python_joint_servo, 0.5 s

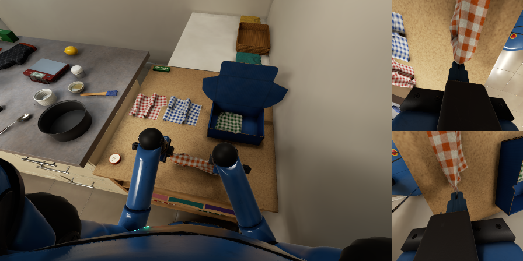R joints -33 -3 125 -10 -111 -56, 396 -56 140, 25 -3 -97, 96 -9 25, 2. L joints -6 -6 129 0 -108 -89, 422 177 142, 25 -3 -97, -96 9 -25, 2. Torso joints 717. Base. Head 7 56. Camera 101 8 831, 55 7 -83, 12 -99 0
right.servo_j([-0.567, -0.045, 2.184, -0.170, -1.931, -0.984])
right.gripper.move(0.002)
left.servo_j([-0.112, -0.101, 2.247, 0.002, -1.890, -1.557])
left.gripper.move(0.002)
torso.move(0.717)
base.move(0.000, 0.000, 0.000)
head.move(0.120, 0.979)

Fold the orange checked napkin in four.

right.servo_j([-0.740, 0.051, 2.129, -0.228, -1.944, -0.902])
right.gripper.move(0.004)
left.servo_j([0.120, -0.138, 2.340, 0.055, -1.892, -1.713])
